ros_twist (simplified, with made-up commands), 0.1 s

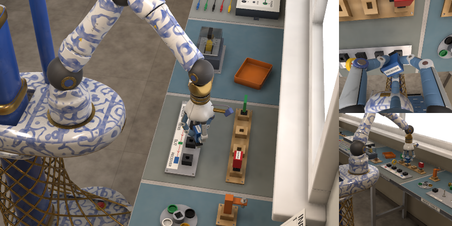R 496 -40 134, 1 0 -100, -56 -83 0, 25, tips 0 -22 144, 16 9 143, -18 10 144. Base. Camera 627 -1306 1404, -13 72 -68, 98 18 0

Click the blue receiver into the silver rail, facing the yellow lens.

twist: {linear: {x: -0.071, y: -0.032, z: 0.004}, angular: {x: 0.01, y: 0.00, z: -0.72}}
gripper: {position: 0.010}
thumb: {thumb_x: 0.000, thumb_y: 0.000, thumb_z: 0.000}
index: {index_x: 0.000, index_y: 0.000, index_z: 0.000}
middle: {middle_x: 0.000, middle_y: 0.000, middle_z: 0.000}
cmd_vel: {linear: {x: 0.000, y: 0.000}, angular: {z: 0.00}}
